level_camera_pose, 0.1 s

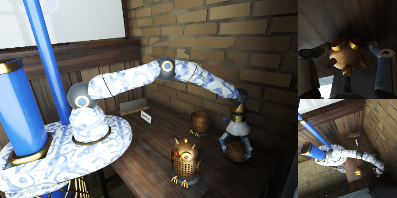R 362 529 600, 4 99 -15, 95 -8 -29, 84, tips 0 -51 146, 44 25 147, -42 24 146. Base. Camera 561, -3 38 92, 100 7 0
R591632400504599485595492471084t500500500i500500500m500500500 B500500500

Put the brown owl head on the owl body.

R590626401504599486596492474069t500518497i476487495m524486494
